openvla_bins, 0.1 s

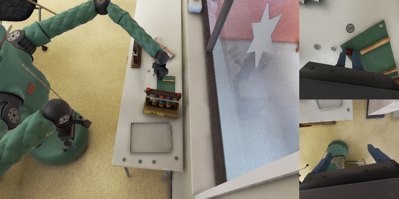R -314 143 872, -3 49 87, 10 87 -49, 110. L 69 -160 1474, -2 49 87, 66 66 -35, 18. Base. Camera 1221, 3 -49 -87

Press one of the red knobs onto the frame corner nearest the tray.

128 128 128 128 128 128 255 128 126 125 128 128 128 1 128 128 128
